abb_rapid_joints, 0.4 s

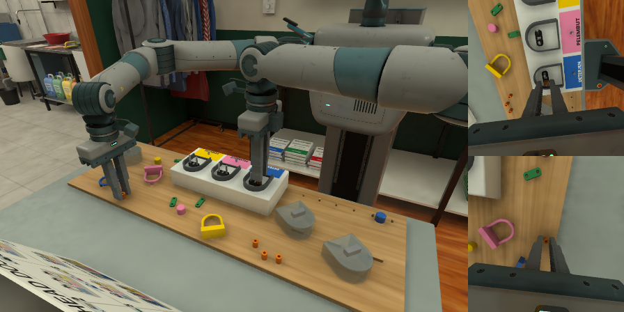R joints 95 50 -99 80 -86 85 -67, 680 -412 882, 0 0 -100, 99 12 0, 16. L joints 100 5 -90 102 -81 89 14, 492 -98 956, 0 0 -100, -99 -12 0, 18. Torso joints 634. Camera 971 186 1327, -69 -52 -50, -59 81 -3
T_ROB_R: MoveAbsJ [94.9,50.2,-98.9,80.5,-86.2,85.4,-67.1], vmax, fine, tool0;
T_ROB_R: g_MoveTo 16.5;
T_ROB_L: MoveAbsJ [99.5,4.7,-90.3,101.6,-80.9,88.6,13.6], vmax, fine, tool0;
T_ROB_L: g_MoveTo 18.0;
Set_torso [634.0];

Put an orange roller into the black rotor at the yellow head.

T_ROB_R: MoveAbsJ [94.9,50.2,-99.2,80.6,-86.2,85.2,-67.0], vmax, fine, tool0;
T_ROB_R: g_MoveTo 0.3;
T_ROB_L: MoveAbsJ [99.4,11.2,-90.1,98.0,-80.8,90.5,3.6], vmax, fine, tool0;
T_ROB_L: g_MoveTo 26.0;
Set_torso [636.2];
